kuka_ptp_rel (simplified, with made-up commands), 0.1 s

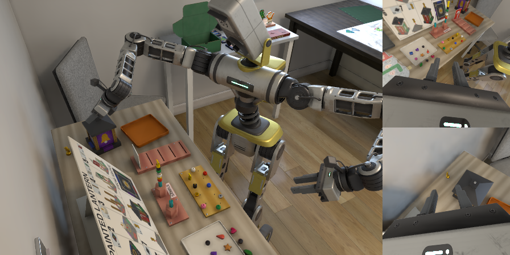R joints 119 62 -122 105 -123 92 104, 495 -446 238, 32 -63 -70, -89 -46 0, 44. L joints 23 103 -30 99 -24 74 -89, 364 357 262, 17 -80 -58, -98 -20 -1, 32. Torso joints 469. Base. Camera 1042 486 1003, -61 -47 -64, -61 80 -1

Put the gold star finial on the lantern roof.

R: PTP_REL {A1 0.46, A2 1.83, A3 -0.02, A4 0.51, A5 -0.36, A6 0.37, A7 -0.66}
L: PTP_REL {A1 -0.05, A2 -0.10, A3 0.13, A4 0.02, A5 -0.10, A6 -0.03, A7 0.12}
SET_base({forward -1.8, left 0.0, turn_left 0.97})
